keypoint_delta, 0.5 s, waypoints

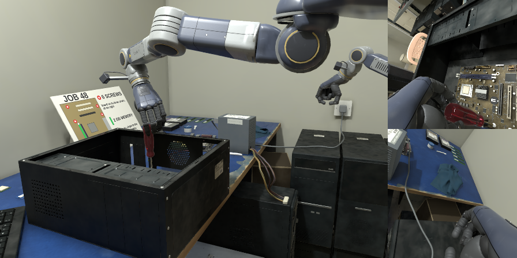R 563 219 1285, 0 100 0, -54 0 84, 8, tips 18 31 106, 18 63 108, 7 43 74, -10 40 66, -22 39 60. L -146 224 935, 14 98 16, -34 -10 94, 22, tips 17 -30 124, 23 -69 125, 5 -65 125, -13 -62 121, -28 -65 109. Base. Camera 411, 0 24 97, 100 2 0

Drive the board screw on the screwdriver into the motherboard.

R500500500503500496498500504t500500500i499500500m499500500r500500499l500500500 L500503501506502485495499514t505464483i497529488m500510496r500500500l500499500 B500500500
